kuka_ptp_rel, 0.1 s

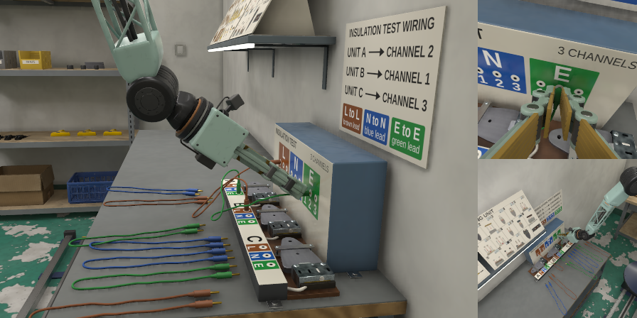R joints -43 51 108 -128 39 -21, 848 539 142, 81 8 -58, 11 -99 0, 11. Torso joints 157. Base. Camera 617 -262 404, 14 96 -24, 99 -14 1

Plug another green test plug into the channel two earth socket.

PTP_REL {A1 0.16, A2 0.20, A3 -0.46, A4 0.06, A5 -0.25, A6 -0.27}
GRIP(0.0)
